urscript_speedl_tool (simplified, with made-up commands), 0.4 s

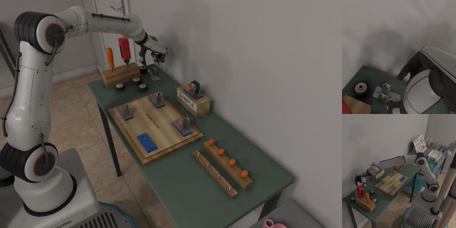R -119 560 1146, -18 94 28, 86 1 51, 39, tips 21 25 177, 21 108 178, 9 62 105, -14 57 94, -30 55 84. Base. Camera 665, -2 62 78, 100 3 0

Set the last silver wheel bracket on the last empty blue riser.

speedl(in_tool([0.007, 0.003, 0.018, 0.01, 0.00, 0.00]), a=5)
rq_move(182)
set_thumb([0.000, 0.000, 0.000])
set_index([0.000, 0.000, 0.000])
set_middle([0.000, 0.000, 0.000])
set_ring([0.000, 0.000, 0.000])
set_little([0.000, 0.000, 0.000])
set_base([0.000, 0.000, 0.000])
